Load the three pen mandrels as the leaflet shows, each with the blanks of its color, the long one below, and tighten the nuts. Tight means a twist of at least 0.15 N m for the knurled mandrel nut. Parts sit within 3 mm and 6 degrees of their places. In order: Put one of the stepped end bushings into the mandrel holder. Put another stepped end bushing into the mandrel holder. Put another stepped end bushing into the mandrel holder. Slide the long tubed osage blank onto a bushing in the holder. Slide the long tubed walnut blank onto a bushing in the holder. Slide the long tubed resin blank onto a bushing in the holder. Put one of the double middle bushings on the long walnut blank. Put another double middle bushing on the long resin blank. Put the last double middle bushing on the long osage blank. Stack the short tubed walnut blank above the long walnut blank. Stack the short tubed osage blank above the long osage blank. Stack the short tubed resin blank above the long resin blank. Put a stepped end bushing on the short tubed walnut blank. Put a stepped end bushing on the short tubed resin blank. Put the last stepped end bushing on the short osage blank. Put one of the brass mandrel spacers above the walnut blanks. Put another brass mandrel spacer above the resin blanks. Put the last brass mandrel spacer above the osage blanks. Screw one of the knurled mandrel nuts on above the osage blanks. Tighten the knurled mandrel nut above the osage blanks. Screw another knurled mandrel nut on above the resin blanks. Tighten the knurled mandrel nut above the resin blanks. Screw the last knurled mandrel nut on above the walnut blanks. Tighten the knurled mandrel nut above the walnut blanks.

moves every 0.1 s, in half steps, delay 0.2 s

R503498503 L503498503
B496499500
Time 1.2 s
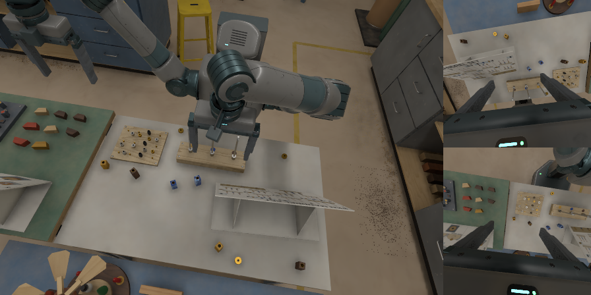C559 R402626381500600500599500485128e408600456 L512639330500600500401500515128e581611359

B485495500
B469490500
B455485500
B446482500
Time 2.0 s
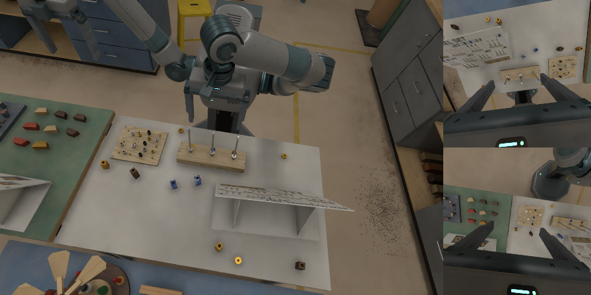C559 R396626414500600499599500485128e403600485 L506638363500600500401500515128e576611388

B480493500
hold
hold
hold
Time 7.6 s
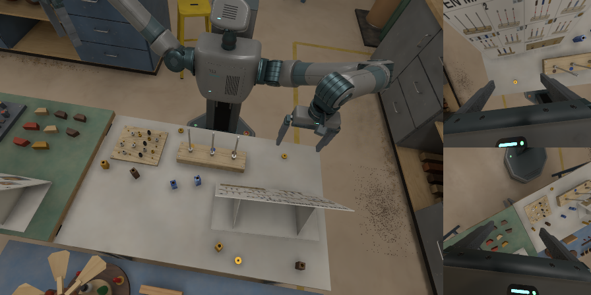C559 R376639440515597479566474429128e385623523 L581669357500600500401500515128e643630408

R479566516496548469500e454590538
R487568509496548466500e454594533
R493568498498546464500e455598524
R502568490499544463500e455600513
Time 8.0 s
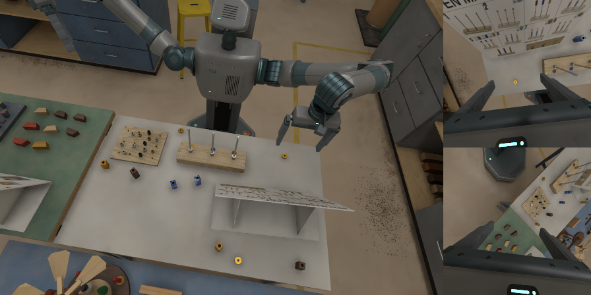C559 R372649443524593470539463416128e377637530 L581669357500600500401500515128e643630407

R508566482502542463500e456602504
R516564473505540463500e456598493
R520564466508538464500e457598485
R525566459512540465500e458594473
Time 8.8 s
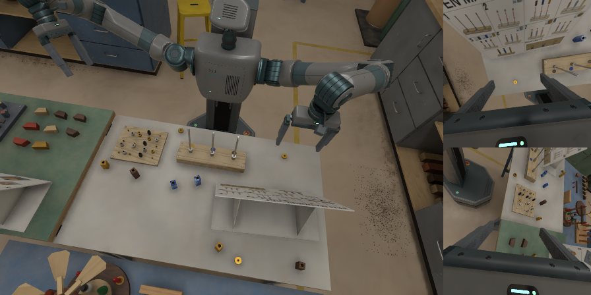C559 R375672435541582460481465408128e364668528 L581669357500600500401500515128e643630407

R531568438531546481500e468564427
R535562434531546483500e471556425
R541554432529544485500e474546419
R544546432528544489500e477536416
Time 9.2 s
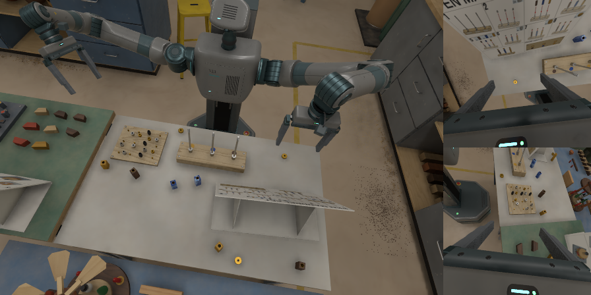C559 R379683426542582462454484413128e359678518 L581669357500600500401500515128e643630408

R547538432526544493500e482526417
R547530432523542496500
R548524433520542498500
R548518436518542500500e492504416
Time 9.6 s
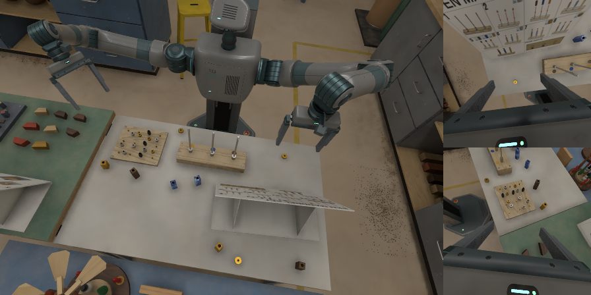C559 R386692413538586466432501427128e356683505 L581669357500600500401500515128e643630408

R548512439515540502500e493494420 Le499498499
R546506443514540504500e497488425
R543502446510538505500e501478429
R544496447508538506500e503472428
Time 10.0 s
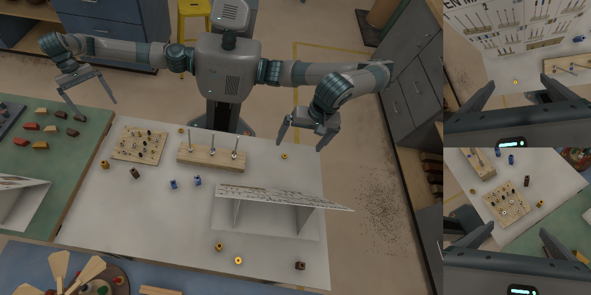C559 R393695403530589467418507444128e355683493 L581669357500600500401500515128e643630408

R540494454507536507500e504472438
R536492460504534507500e505472445
R533490465502532506500e507468448
R529488469500528506500e507472456
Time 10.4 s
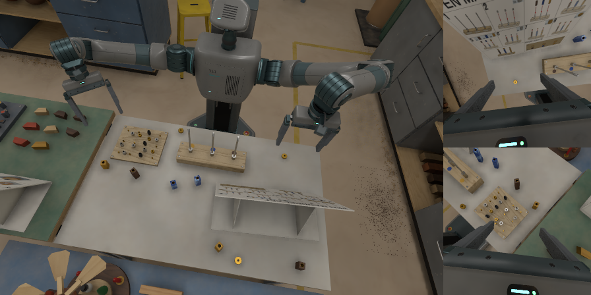C559 R399695395520592466408506462128e355679482 L581669357500600500401500515128e643630408

R526486472500526506500e507470462
R524488476497524505500
R520486480497520505500
R518488484497518505500
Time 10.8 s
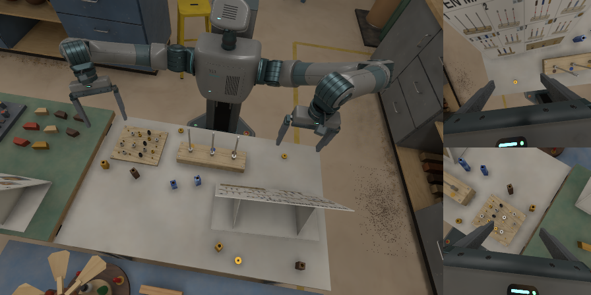C559 R404693390512593464403503477128e357674476 L581669357500600500401500515128e643630408

R513490488498514504500e506482479
R512492489498512504500e505480485
R507492493499508501500
R506494498499506501500
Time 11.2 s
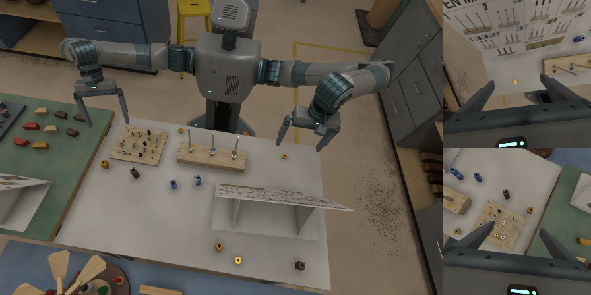C559 R406692388506592462401501485128e358671472 L581669357500600500401500515128e643630408

R504496499
R503498500
hold
hold
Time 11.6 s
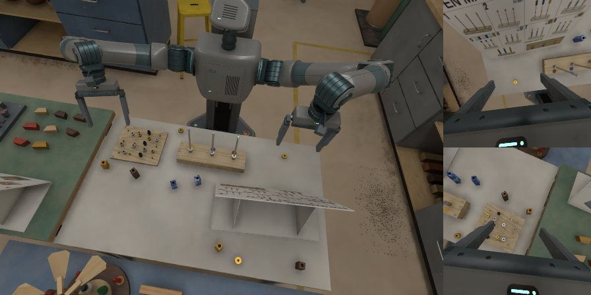C559 R407691387504592461401500489128e358670472 L581669357500600500401500515128e643630408

hold
hold
R503498503
R504496504
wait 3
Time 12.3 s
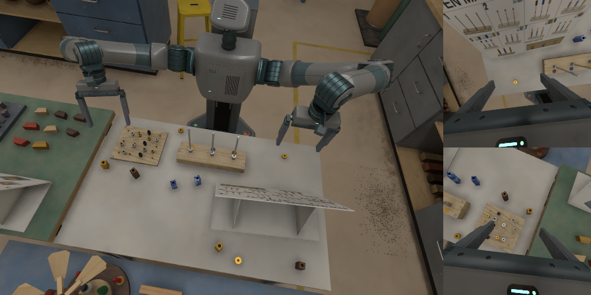C559 R407691387505592461401500489128e358670472 L581669357500600500401500515128e643630408

hold
R500518503500500500460
R500542503500500500460
R500574503500500500460
R500596500500500500460
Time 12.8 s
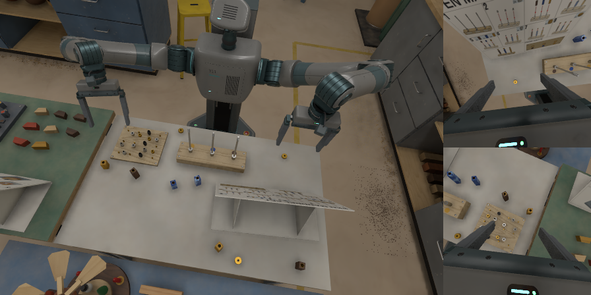C559 R407695387505592461401500488083e358671472 L581669357500600500401500515128e643630408

R500608503500500500460
R501604501500500500472
R500586503
R501564501
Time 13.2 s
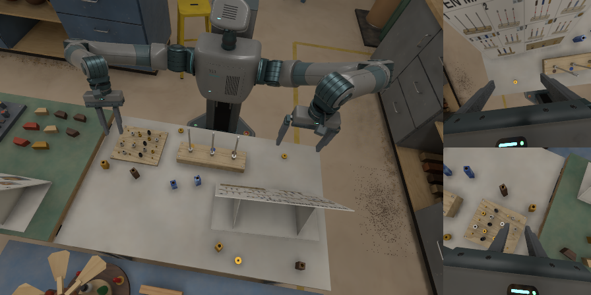C559 R407711387504592462401500489026e356677476 L581669357500600500401500515128e643630408

R500538503
hold
hold
hold
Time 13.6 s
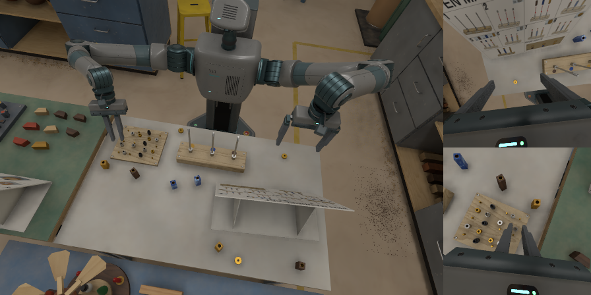C559 R406718387504592462401500489026e356680479 L581669357500600500401500515128e643630408

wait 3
R506514500497500500500
R507532499
R507546499
R504550502
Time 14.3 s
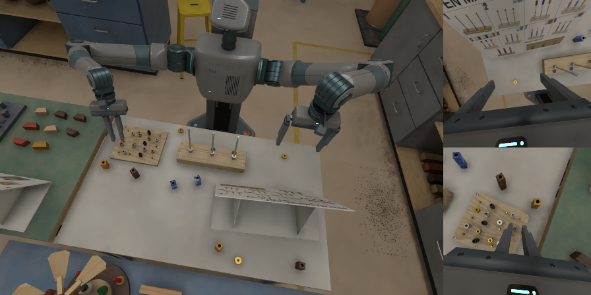C559 R407719387505592461401500489026e356681479 L581669357500600500401500515128e643630408

R501542501
R503532503
R501518501
hold
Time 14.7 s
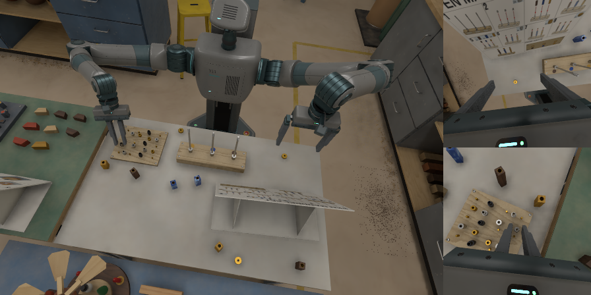C559 R407727387505592461401500489026e355683481 L581669357500600500401500515128e643630408

hold
hold
hold
R501498501500498500474
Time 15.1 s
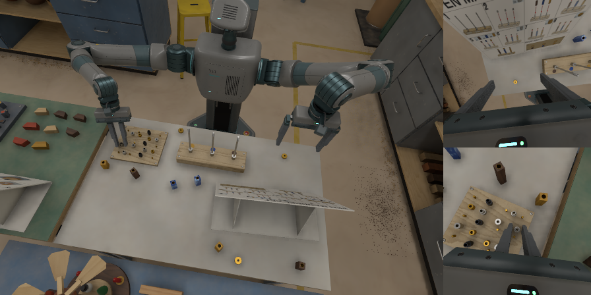C559 R407729387505592461401500489026e355683481 L581669357500600500401500515128e643630408

hold
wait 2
R501488501
R501470501
R510442502500502500500e502476485
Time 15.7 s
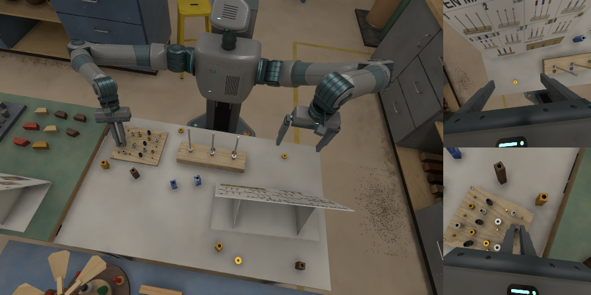C559 R407728387505592461401500488014e355683481 L581669357500600500401500515128e643630408

R522412504
R549400507
R580406512
R610424515
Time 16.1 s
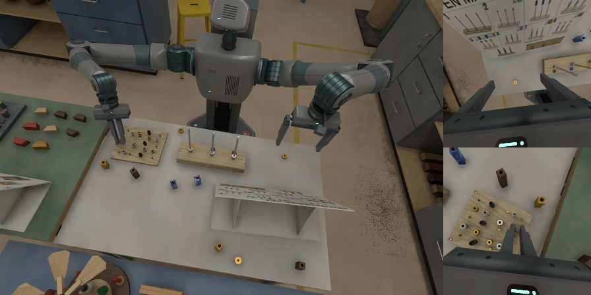C559 R409720387505592460401500488014e356679478 L581669357500600500401500515128e643630408

R628442515501502501500
R637452515e536432390
R641456517e545424388
R639458518
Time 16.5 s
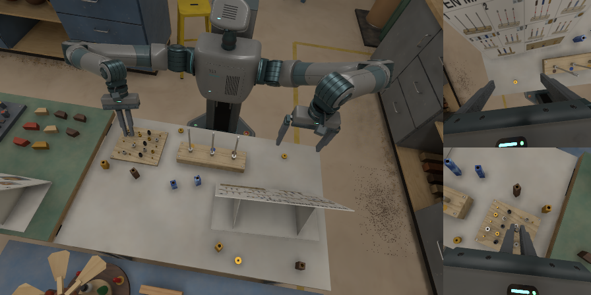C559 R425708389504592461401500489014e360670463 L581669357500600500401500515128e643630408

R640458520
R639458515499502499500
R639456513e590412391
R640456507e601410394
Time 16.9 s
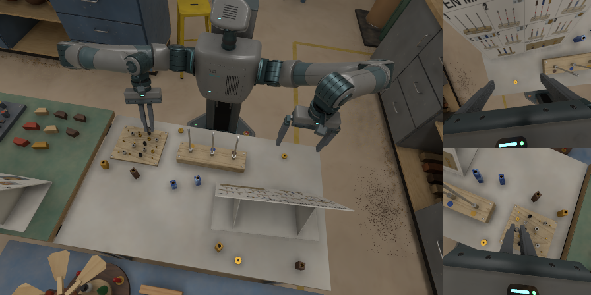C559 R450700392503592461400499490014e370657445 L581669357500600500401500515128e643629408

R640456501e611410402
R639456494501500499500e619416405
R638458487e626424413
R639456481e631430421
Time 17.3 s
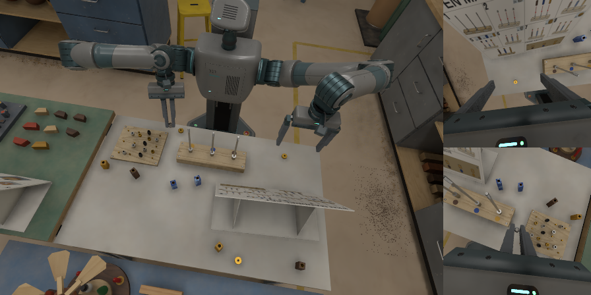C559 R472694392503592460400499491014e387642428 L581669357500600500401500515128e643629408

R637458477499502499500
R636456473499502499500
R635456471
R635456468
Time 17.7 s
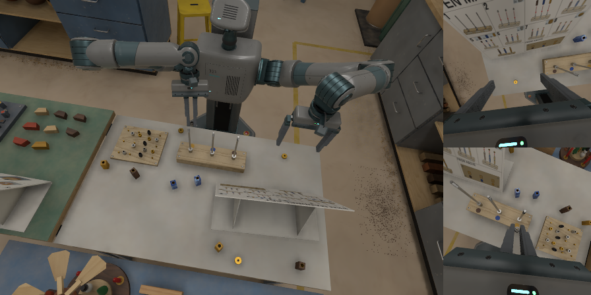C559 R491688389503592461400499492014e408631417 L581669357500600500401500515128e643630408

R634456467
R631458467499502499500
R627460468
R607468467
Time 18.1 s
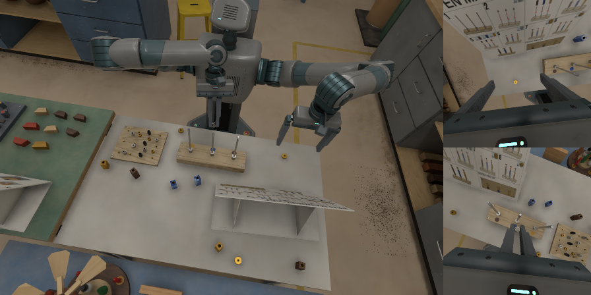C559 R516680383502592462400499493014e430624410 L581669357500600500401500515128e643630408

R574478463
R543490467
R517496477
R505498490
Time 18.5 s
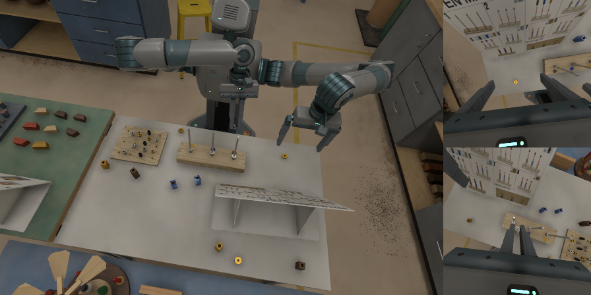C559 R530676378502592461400499494014e444622407 L581669357500600500401500515128e643629408

hold
hold
hold
hold
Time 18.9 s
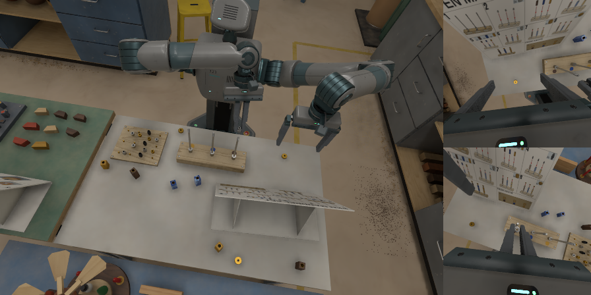C559 R531676376503592461400500493014e445623406 L581669357500600500401500515128e643629408

R497498503
R494498502
hold
hold
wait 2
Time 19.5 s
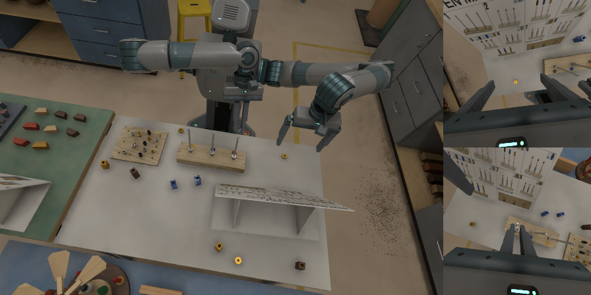C559 R531676376503592461400500493014e445623406 L581669357500600500401500515128e643629408

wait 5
R501500492
R500500482
R502504475
R500506476
R500508484
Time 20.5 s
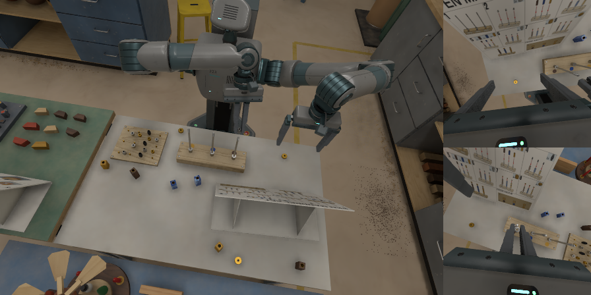C559 R531676374502592461400500493014e445624406 L581669357500600500401500515128e643629408

R499508493
R497508500
R497510503
R497510503
